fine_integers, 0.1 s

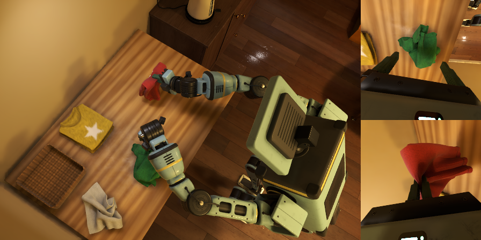R 814 6 232, 83 -7 -55, -55 4 -84, 7. L 650 282 189, 0 1 -100, -99 15 0, 108. Base. Camera 457 583 1412, 12 -36 -92, -85 -53 10
81410,552,23221,-15672,16996,-9208,697,65002,28176,18894,-20489,23759,75,10805,0,0,0

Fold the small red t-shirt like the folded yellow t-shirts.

81419,592,23242,-15663,16984,-9219,560,64996,28174,18898,-20488,23760,77,10805,3,0,0
